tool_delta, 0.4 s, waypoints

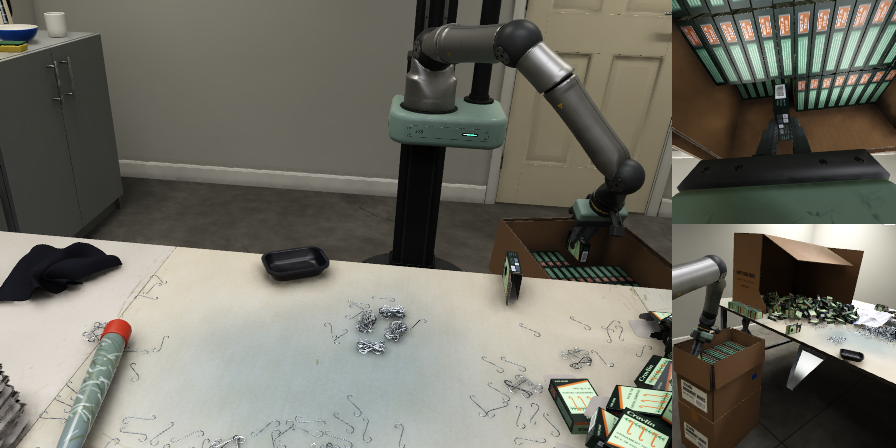R 610 627 1251, -6 88 46, -100 -2 -9, 18. Base. Camera 1269, 1 44 90, 100 -3 0

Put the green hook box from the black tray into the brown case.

R511500529500500500493 B500500500
